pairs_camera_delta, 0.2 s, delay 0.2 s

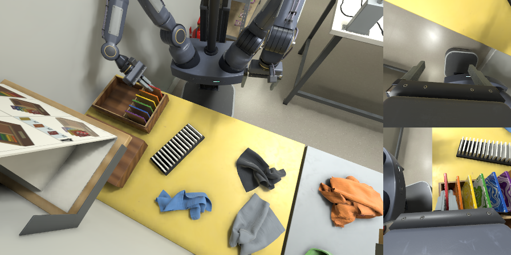R -194 -188 859, 65 56 52, -43 83 -36, 7. L 279 -179 762, 4 42 91, -99 -12 10, 110. Base. Camera 801, -4 -42 -91

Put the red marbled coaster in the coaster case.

R: position x=+0 y=+4 z=+10 grip=-2 | L: rotation rx=-0.1 ry=+0.0 rz=+0.0
